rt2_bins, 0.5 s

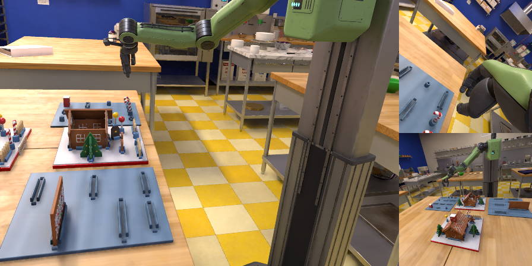R 395 -648 180, -14 -13 -98, -23 -96 16, 22, tips 15 28 124, 24 65 125, 7 66 126, -10 41 66. Base. Camera 807 688 471, -47 -81 -36, -88 48 8

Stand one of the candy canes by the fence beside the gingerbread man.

0 128 128 111 128 128 128 196 128 128 128 128 128 128 128 128 128 128 128 128 128 128 128
